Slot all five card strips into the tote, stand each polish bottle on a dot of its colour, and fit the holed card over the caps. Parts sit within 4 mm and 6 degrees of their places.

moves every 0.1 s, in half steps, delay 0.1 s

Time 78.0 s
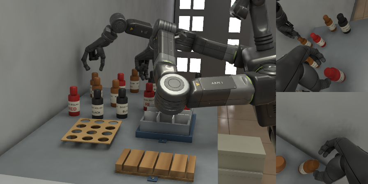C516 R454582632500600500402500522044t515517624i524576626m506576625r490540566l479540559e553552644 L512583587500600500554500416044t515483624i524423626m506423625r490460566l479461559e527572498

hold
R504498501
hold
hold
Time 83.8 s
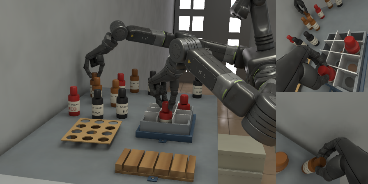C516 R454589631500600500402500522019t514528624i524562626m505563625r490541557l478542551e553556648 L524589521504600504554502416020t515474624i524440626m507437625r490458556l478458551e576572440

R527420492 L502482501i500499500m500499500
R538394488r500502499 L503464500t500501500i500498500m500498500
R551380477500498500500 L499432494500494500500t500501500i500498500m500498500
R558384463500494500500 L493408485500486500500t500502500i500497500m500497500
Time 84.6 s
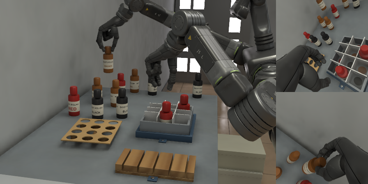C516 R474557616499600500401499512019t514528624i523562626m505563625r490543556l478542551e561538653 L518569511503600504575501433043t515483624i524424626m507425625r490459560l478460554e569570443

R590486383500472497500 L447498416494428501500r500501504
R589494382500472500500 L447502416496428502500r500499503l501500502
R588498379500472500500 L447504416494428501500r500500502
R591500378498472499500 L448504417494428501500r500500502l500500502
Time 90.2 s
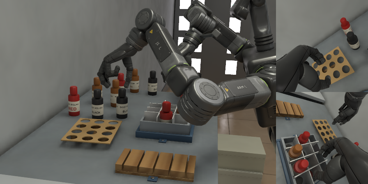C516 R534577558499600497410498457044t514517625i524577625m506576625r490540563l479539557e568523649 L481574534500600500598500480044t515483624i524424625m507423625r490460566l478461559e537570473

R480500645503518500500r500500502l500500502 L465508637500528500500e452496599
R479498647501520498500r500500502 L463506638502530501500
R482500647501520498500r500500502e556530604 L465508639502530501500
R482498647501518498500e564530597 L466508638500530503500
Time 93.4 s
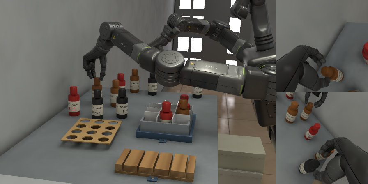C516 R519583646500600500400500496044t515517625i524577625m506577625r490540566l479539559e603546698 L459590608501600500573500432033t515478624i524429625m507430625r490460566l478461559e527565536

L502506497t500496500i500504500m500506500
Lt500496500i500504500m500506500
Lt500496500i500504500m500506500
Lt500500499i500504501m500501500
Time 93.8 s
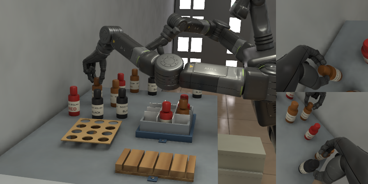C516 R519583646500600500400500496044t515517625i524577625m506577625r490540566l479539559e603546698 L459591608501600500573500432025t515474625i524433625m507435626r490460566l478461559e527565536

L502494497i500504500
L502478497i500505500
L502454497t500500501i500506499
L506414495t501496500i499502500m499504499
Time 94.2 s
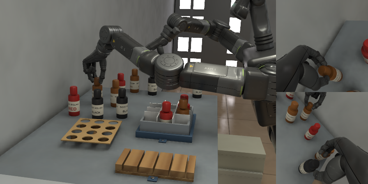C516 R519583646500600500400500496044t515517625i524577625m506577625r490540566l479539559e603546698 L459587608501600500573500432023t515476624i524439626m507435626r490460566l478461559e528563537

L509386487t501485497i499504498m499508497r500500498l501500498e521418525
L523374467499502502500t502477493i498509496m499512495r500500497e515418493
L534382441499504502500t499501501i500501501m500501501r500500501l500500501
L539422432500506500500t499505503i501499502m501500502
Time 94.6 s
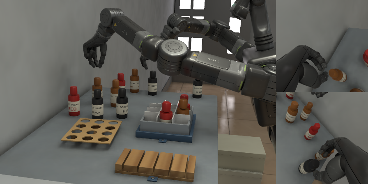C516 R519583646500600500400500496044t515517625i524577625m506577625r490540566l479539559e603546698 L463566603500600499573500431000t516459621i523446623m506445623r490460564l479461558e530550535

L524462453t499506504i501499502m501500503
L511494481t500498501i500504500m500504501
Lt500494500i500505500m500505500
Lt500493500i500505500m500505500
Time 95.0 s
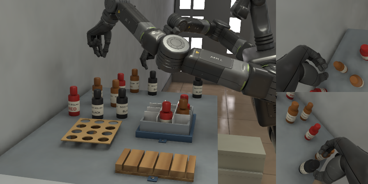C516 R519583646500600500400500496044t515517625i524577625m506577625r490540566l479539559e603546698 L465562597500600500571500430004t515465625i524446625m506446626r490460566l478461560e528549529

Lt500494500
Lt500496499m500502499
R498496499500502500500 L503500492t500496498i499502499
R487496505500506500500 L501508481500502500500t500505500i501494501m500493500
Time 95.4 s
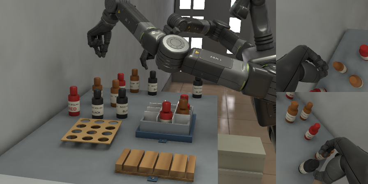C516 R519583646500600500400500496044t515517625i524577625m506577625r490540566l479539559e603546698 L466562597500600500571500430000t515459625i524449626m507449625r490460566l478461560e528550529

R468494514500512500500 L499518463500506500500t500517501i503480502m500482501
R442490527500522500500 L497534432500512500500t500523500i501476500m500476500
R420486537500528500500 L497548404500516500500
R415486540502530501500 L495560386500518500500i498492498
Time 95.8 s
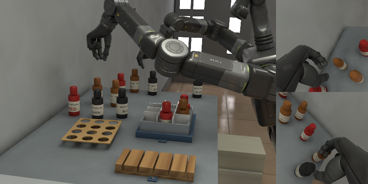C516 R511582650500600499400500506044t515517625i524577625m506577625r490540566l479539559e597544695 L465566589500600499568500426033t515477625i525429626m507429626r490460566l478461560e526556517

R429490535502528501500 L496562382502520501500
R454504524502520501500 L498560386501520498500i499499500e505556403
R479512512e483498490 L498552398501518498500e511544419
R493512503 L499538426500514500500e509530445
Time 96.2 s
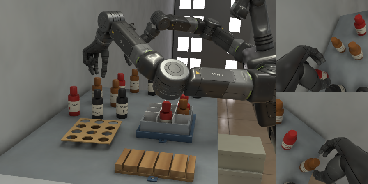C516 R499582655501600500402501521044t515517625i524577625m506577625r490540566l479539559e590544691 L465578568500600500558500419044t515483624i524424625m507424625r490460566l478461560e527567498

L501524454500508500500e508520469
L502510480
hold
R503498500 L501498498
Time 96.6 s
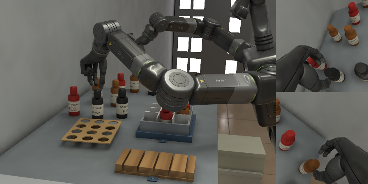C516 R498583656500600500402500522044t515517625i524577625m506577625r490540566l479539559e590543691 L464583560500600500554500416044t515483624i524424625m507424625r490460566l478461560e528570493

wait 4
R502496501 L502496501
hold
L502498501
hold
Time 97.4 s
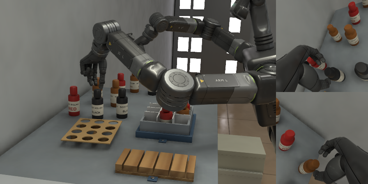C516 R498583656500600500402500522044t515517625i524577625m506577625r490540566l479539559e590543691 L464583560500600500554500416044t515483624i524424625m507424625r490460566l478461560e528570494

hold
L503516500500502500500t500499500i500501500m500501500
L504534501t500495500i500505500m500505500
L503542500i500505500
L503532500t500496500i500505500m500505500
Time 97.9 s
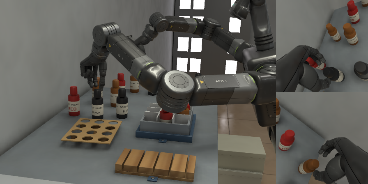C516 R498583656500600500402500522044t515517625i524577625m506577625r490540566l479539559e590543691 L465587560500600500553500415038t515480624i524427626m507427625r490460566l478461560e528573493

L501516498t500496500i500505500m500505500
L503506500i500505500m500505500
Lt500497500i500505500m500505500
R503498500 Lt500496500i500505500m500505500
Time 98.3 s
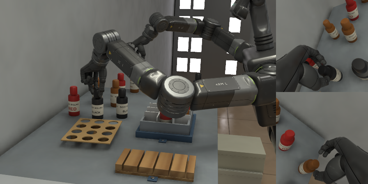C516 R498583656500600500402500522044t515517625i524577625m506577625r490540566l479539559e590543691 L464591560500600500553500415028t515476624i523433626m507433625r490460566l478461560e528574492

Li500506500m500505500
L503494500t500501500i500506500m500505500
L503478500t500496499i500502499m499502499
L507456497t501484496i499505497m499505497r500500498l501500498
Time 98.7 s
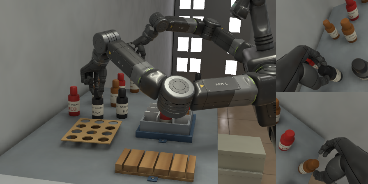C516 R498583656500600500402500522044t515517625i524577625m506577625r490540566l479539559e591543691 L465590560500600500553500415023t515476624i524439626m506438626r490460566l478461560e528574492

L521420491t502474492i498509496m499508495r500500497
L545400478t503474491i498511496m500511495r500500497l501500497
L581408462t502476492i498512496m500512495r500500497e517468451
L614436446i498513496r500500497l500500498e529488420
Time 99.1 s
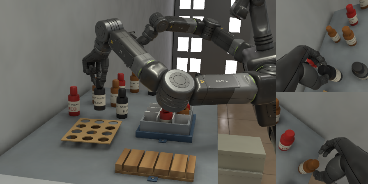C516 R498583656500600500402500522044t515517625i524577625m506577625r490540566l479539559e591543691 L469576558500600500553500415019t515472624i524438625m506437625r490460563l479461557e529567489

L634468435r500500497l500500498e540508401
L639486432r500500497l500500498e549516400
L641496433
L643494432r500499497l500499498
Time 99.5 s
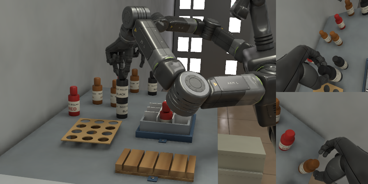C516 R498583656500600500402500522044t515517625i524577625m506577625r490540566l479539559e591543691 L494570547499600500554501416019t515472624i524438625m506437625r490460560l479460554e539569470

L641496433
L632496439
L602498452r500499499l500499498
L572496468
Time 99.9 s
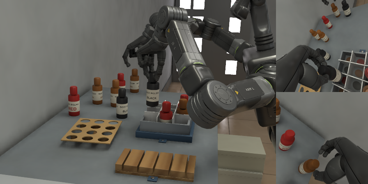C516 R498583656500600500402500522044t515517625i524577625m506577625r490540566l479539559e590543691 L519570535499600500554501416019t515472624i524438625m506437625r490459557l479459552e551570456

L539498483
L516498494r499499499
hold
hold
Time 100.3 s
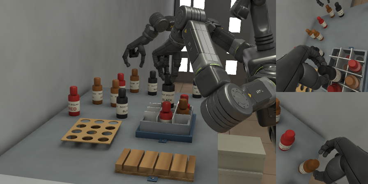C516 R498583656500600500402500522044t515517625i524577625m506577625r490540566l479539559e590543691 L526570532500600500553500415019t515472624i524438625m506437625r490458556l478459551e554570453

hold
R504516498t500506500i500495500m500495500 L504506501502500501500
R502534497 L504518501
R501544498i500495500m500495500 L503534500502500501500e525510479
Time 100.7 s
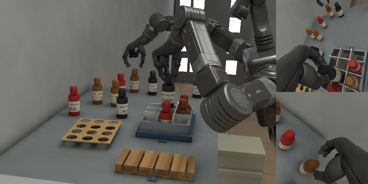C516 R498584656500600500402500521039t515520625i524574625m506574625r490540566l479539559e590545691 L526571532500600501553501415019t515472624i524438625m506437625r490458556l478459551e555571452

R501532498t500505500i500495500m500495500 L502548501
R503516500i500495500m500495500 L503564500
R503506500t500505500i500495500m500495500 L503574500
Rt500505500i500495500m500495500 L501566498
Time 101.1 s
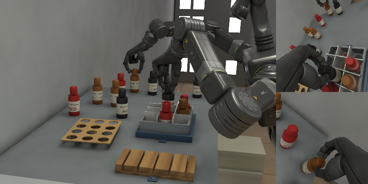C516 R498590655500600500402500522026t515526625i524567625m506567625r490540566l479539559e590546692 L526583532500600501553501415019t515472624i524438625m506437625r490458556l478459551e561574448

Rt500505500i500495500m500495500 L500548500
Rt500502500i500499500m500499500 L502524501
Rt501511497i499496499m500496498r500500499l500500499
Rt502521493i498491497m499491496r500500497l501500497
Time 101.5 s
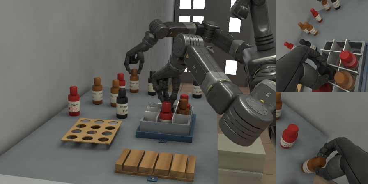C516 R498590655500600500402500522022t515528625i524565626m506565626r490540566l478539559e590546692 L526590532500600501553501415019t515472624i524438625m506437625r490458556l478459551e565575446

Rt503526490i498487495m499488494
Rr500500497l501501497
Rt502525491i498486496m500487495r500500497
Ri498486496l500500498
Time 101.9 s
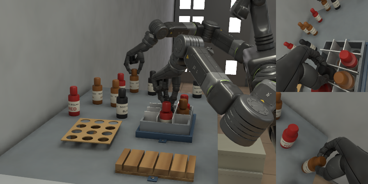C516 R498591655500600500402500522019t515530624i524565625m506564625r490540562l479540556e590546692 L526589532500600501553501415019t515472624i524438625m506437625r490458556l478459551e565575446

R503498502r500500497l500500498
L502500501
R502498501r500501497l500501498
hold
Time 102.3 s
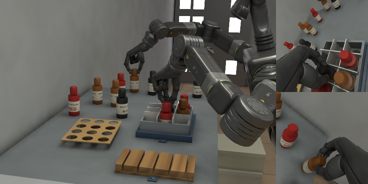C516 R498591656500600500402500522019t515530624i524564625m506564625r490540559l479540553e590547692 L526590532500600501553501415019t515472624i524438625m506437625r490458556l478459551e565575446

hold
R503482500r500501499l500501499 L502498501t501488497i499506498m500506498
R502460497 L502494501t501500500i500501500m500501500
R507428480500496500500 L503482500t500501500i500499500m500499500
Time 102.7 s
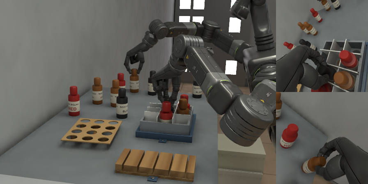C516 R498589656500600500402500522019t515530624i524564625m506564625r490541557l478541552e590546692 L526590533500600501553501415020t515473624i524438625m506437625r490458556l478459551e564575446

R513410458500492500500t501525491r499501499l500500499 L503462500t500501500i500498500m500498500
R522418420500484500500e488454472 L499430492502494501500t500501500i500498500m500498500
R530444392500478500500 L492408480502486501500t500502500i500497500m500497500
R535472368500474500500 L476414454500470500500t500507500i500490500m500491500r500500503l500500502
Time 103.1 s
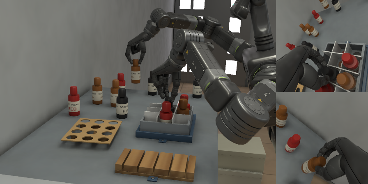C516 R501575646500600500401500515019t515530624i524564625m506564625r490542556l478542551e588538687 L526581532499600502555502417025t515475624i524436625m506435625r490458556l478459551e561573448

R535486363500472500500 L462440429498454499500t500508500i500489500m500490500r500501504l500501503
R536490359500472500500 L449468405498438499500m500492500r501503504l501502506
R537492362500472500500e464474455 L445486395500430500500i500496500r500501505
R539490361497472500500e461474448 L441494390500428500500r500500504l500500503
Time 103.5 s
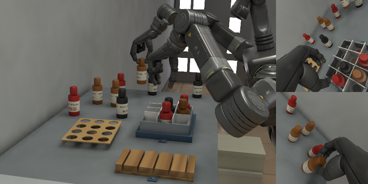C516 R507573620500600501400500497019t515530624i524564625m506564625r490542556l478542551e582534680 L518571518500600501578501438043t515483624i524425625m506424625r490460561l478460556e566570445

R538492363497472500500e460474442 L439496388498426499500r500499503l500500502
R537492362498472499500e456476434 L439496388497426500500r500500502l500500502
R537492362500472500500e456476427 L438496390497426500500r500500502
R535490363500472500500e458478424 L445496397497432500500t500499500
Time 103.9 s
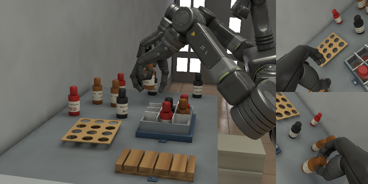C516 R515572594500600501402500479019t515530624i524564625m506564625r490542556l478542551e575529668 L507571496500600501598500481045t515483624i524424625m506424625r490459565l478461559e571569442

R538492363498472499500e458482417 L451496409497440500500
R538490363498472499500e460484411 L463496435497454500500
R538492363499472502500e462488405 L476498458497470500500
R535492371499474502500e468490404 L488498482499486502500
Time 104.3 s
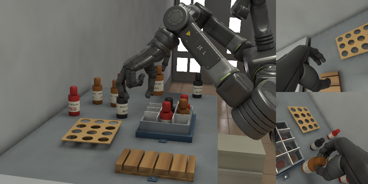C516 R523570564500600501409501459019t515530624i524564625m506564625r490542556l478542551e568525651 L498570479500600501598500519044t515483624i524424625m506424625r490459566l478460559e570569443

R533492381499476502500e475494411 L499496494499494502500
R528492409498480499500e482498428
R518494439498486499500
R510496473
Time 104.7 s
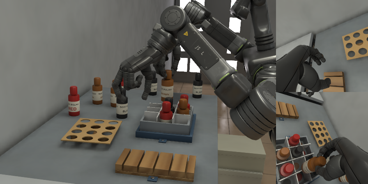C516 R528570546501600501415501448019t515530624i524564625m506564625r490542556l478542551e564524637 L498570478500600500598500522044t515483624i524424625m506424625r490459566l478460559e569569443

R504496491499498502500
R503498500
hold
R503498502
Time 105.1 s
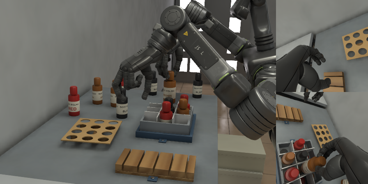C516 R528569544500600500416500446019t515530624i524564625m506564625r490542556l478542551e564524636 L497570478500600500598500522044t515483624i524424625m506424625r490459566l478460559e569569443

R505502503499500502500
R507512505498500503500
R507528505497500505500
R505540503
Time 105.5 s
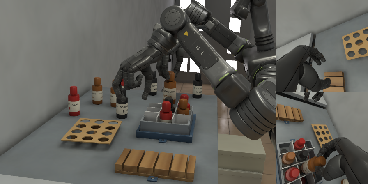C516 R529571544499600499416499446019t515530624i524564625m506564625r490542556l478542551e564525637 L497570478500600500598500522044t515483624i524424625m506424625r490459566l478460559e569569443

R503558502
R502574501
R502574501
R503558502
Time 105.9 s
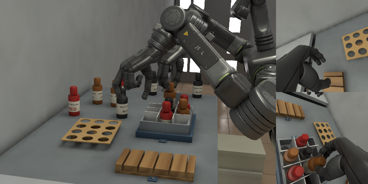C516 R529583544498600499416498447019t515530624i524564625m506564625r490542556l478542551e561529637 L497570478500600500598500522044t515483624i524424625m506424625r490459566l478460559e569569443

R503534502
R504514501
hold
hold
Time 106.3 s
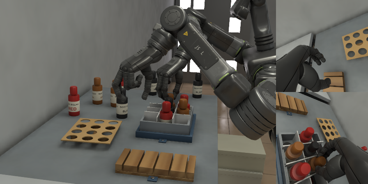C516 R529590544498600499416497446019t515530624i524564625m506564625r490542556l478542551e560531637 L497570478500600500598500522044t515483624i524424625m506424625r490459566l478460559e569569443

L502498501
Rt500519494i498489497m500490496 L502498504
Rt500506499i499496499m500497499 L500498517500504500500
R503492502t500499500i500501500m500501500 L498500538500510500500
R503478502t500499500i500501500 L492502573500522500500
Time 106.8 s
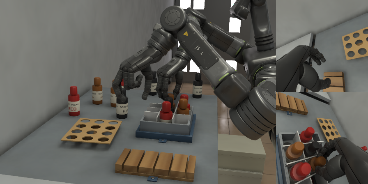C516 R529590544498600499416497446021t515528625i524565626m506564625r490542556l478542551e560531637 L497571480500600500598500520044t515483624i524424625m506424625r490459566l478460559e568570444

R502460504t500499500i500502500m500502500 L488504604500530500500e452498530
R499434512t500499500i500502500m500502500 L485506629500536500500e438498542
R499418526500504500500t500495500i500505500m500506500r500499501l500499501 L485508639500540500500e430500554
R498436562500510500500t500490500i500510500m500510500r501497503 L486508642500542500500
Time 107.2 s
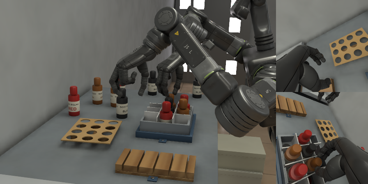C516 R529581545498600499415497447026t515526625i524567626m506567626r490542556l478542551e563527639 L494572499500600500600500501044t515483624i524424625m506424625r490459566l478460559e557569451

R496468600498514499500i500508500r500499506l501498505 L484508643500542500500
R491496631498518499500r500499505l501499504 L483508645500540500500
R489508644501520498500e543512609 L483508645500540500500
R491510648501522498500r500500502l500500502 L484508643502542501500
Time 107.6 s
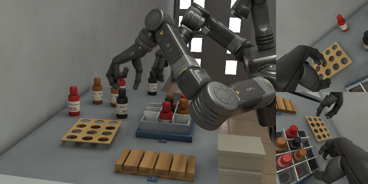C516 R527576564498600498411497455044t514517625i524576626m506576626r490540562l478540555e569528657 L490574526501600500597499474044t515483624i524424625m506424625r490459566l478460559e542571465

R494510647501522498500r500500502 L484508640502542501500e444500586
R492510646501522498500r500500502l500500502 L484506640502540501500
R491512648501522498500r500500502 L486508642500540503500
R490512650501522498500r500500502l501500502e568536587 L484510643500542503500
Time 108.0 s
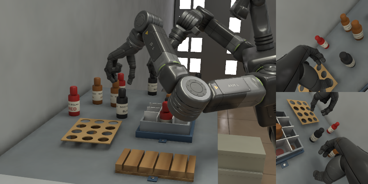C516 R524578595499600499405499470045t515517625i524576626m506576626r490540565l478539558e579533677 L486576556500600500584500446044t515483624i524424625m506424625r490459566l478460559e532571483

R490510650501522498500e572534578 L483510642502542501500
R491510648503522500500 L483508642500540500500
R491510648503522500500l500500501 L485508639500540500500
R492510643501522498500 L488508628502538501500
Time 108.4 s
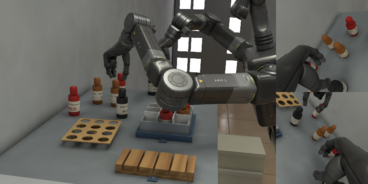C516 R521581620499600499402499482045t515517625i524576626m506576626r490540566l479539559e593540691 L482578580501600499569499428044t515483624i524424625m506424625r490459566l478460559e525569504

R491508633501520498500 L489510610502532501500
R493506600501516498500e544526528 L491516572502520501500
R495504565502510501500e528512515 L495520535502510501500
R498500530502506501500 L499516509502504501500
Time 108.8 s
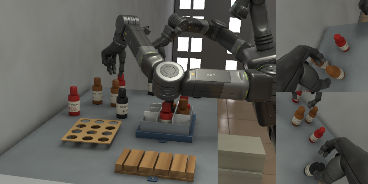C516 R519583644501600499400501494045t515517625i524576626m506576626r490540566l478539560e602546698 L479581599500600499554499416044t515483624i524424625m506424625r490459566l478460559e524569518

hold
hold
hold
hold
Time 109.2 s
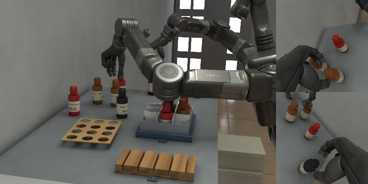C516 R519583646500600500400500496045t515517625i524576626m506576626r490540566l478539560e603546698 L479583600500600500553500415044t515483624i524424625m506424625r490459566l478460559e525570518

hold
hold
R502496494 L500496493
R502496494
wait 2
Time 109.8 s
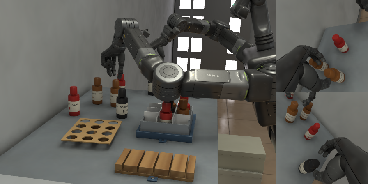C516 R519583646500600500400500496045t515517625i524576626m506576626r490540566l478539560e603546698 L479583599500600500553500415044t515483624i524424625m506424625r490459566l478460559e525570518

hold
Le498490496
Le500480490
Le500472486
hold
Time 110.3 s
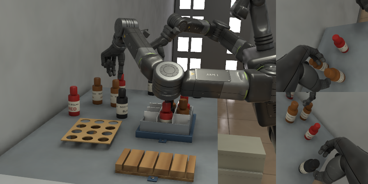C516 R519583646500600500400500496045t515517625i524576626m506576626r490540566l478539560e603546698 L479583599500600500553500415044t515483624i524424625m506424625r490459566l478460559e525567516

hold
hold
L502516497t500499500i500502500m500501500
L504534498t500495500i500505500m500505500
